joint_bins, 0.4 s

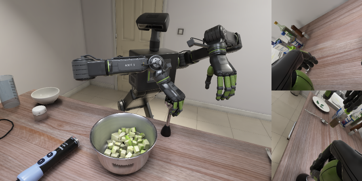R joints 109 52 -92 126 80 -68 49, 424 -117 1000, 0 0 -100, 87 49 0, 0, tips 15 36 122, 20 43 123, 5 46 124, -12 60 121, -28 51 108. L joints 120 19 -91 88 -91 76 -128, 511 -11 1119, 1 1 -100, -94 34 0, 78, tips 15 0 124, 21 -93 126, 4 -93 125, -12 -94 122, -28 -95 107. Torso joints 345. Camera 878 -510 1371, -82 37 -43, 40 92 3

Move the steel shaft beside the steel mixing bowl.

128 130 128 129 129 128 127 1 122 104 139 130 147 142 128 131 131 127 130 128 128 128 128 128 128 128 128 128 128 128 208 128 128 128 128 128 128 128 128 128 128 128 128 128 128 128 128
